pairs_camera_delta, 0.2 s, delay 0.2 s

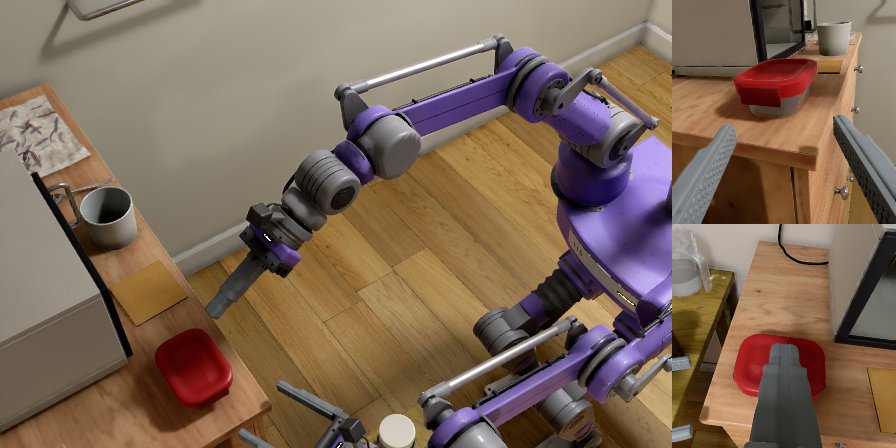R -170 119 1128, -66 74 10, -60 -61 52, 0. L -101 272 1155, -83 -35 44, 56 -64 53, 80. Camera 1091, 0 -64 -77

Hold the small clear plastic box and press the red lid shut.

done
